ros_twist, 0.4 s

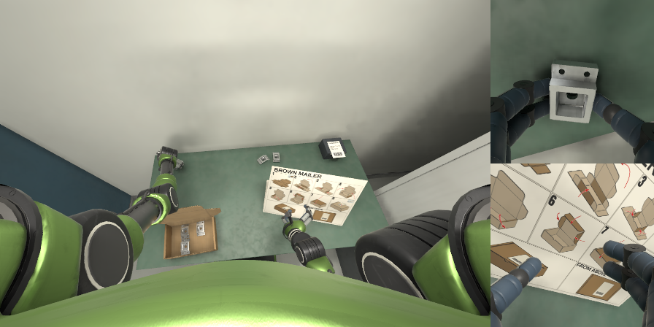R 283 -237 178, 76 -38 -53, 2 -80 60, 62, tips 0 -40 145, 12 39 146, -12 39 147. L 606 423 19, 15 -8 -98, 45 89 0, 33, tips 0 25 144, 12 -26 146, -12 -26 146. Base. Head 0 62. Camera 96 0 986, 47 0 -88, 0 -100 0

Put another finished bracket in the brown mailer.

right_twist: {linear: {x: 0.001, y: 0.001, z: 0.000}, angular: {x: 0.00, y: 0.00, z: 0.00}}
right_gripper: {position: 0.062}
right_thumb: {thumb_x: 0.000, thumb_y: 0.000, thumb_z: 0.000}
right_index: {index_x: 0.000, index_y: 0.000, index_z: 0.000}
right_middle: {middle_x: 0.000, middle_y: 0.000, middle_z: 0.000}
left_twist: {linear: {x: 0.002, y: -0.003, z: 0.087}, angular: {x: -0.01, y: 0.00, z: 0.00}}
left_gripper: {position: 0.019}
left_thumb: {thumb_x: 0.000, thumb_y: 0.000, thumb_z: 0.000}
left_index: {index_x: 0.000, index_y: 0.000, index_z: 0.000}
left_middle: {middle_x: 0.000, middle_y: 0.000, middle_z: 0.000}
cmd_vel: {linear: {x: 0.000, y: 0.000}, angular: {z: 0.000}}
head: {pan: 0.00, tilt: 0.00}
